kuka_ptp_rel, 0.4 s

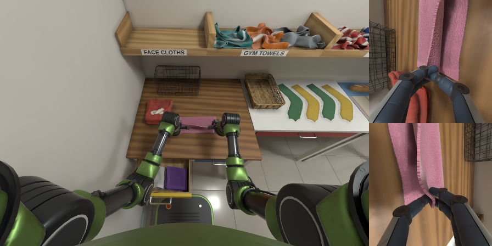R joints 2 7 93 7 -97 -6, 605 -206 829, 67 14 -72, 73 -2 68, 0, tips 0 -4 146, 12 5 147, -12 5 147. L joints -19 11 88 6 -95 13, 604 36 831, 66 -16 -74, -74 2 -67, 0, tips 0 2 143, 12 6 144, -12 -4 147. Torso joints 647. Base. Head 0 57. Camera 103 -1 1639, 54 0 -84, 0 -100 0

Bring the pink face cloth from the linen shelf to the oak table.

R: PTP_REL {A1 0.05, A2 -1.62, A3 -0.53, A4 -0.02, A5 2.11, A6 -0.30}
L: PTP_REL {A1 -0.50, A2 -1.77, A3 -0.22, A4 -0.04, A5 2.01, A6 0.30}
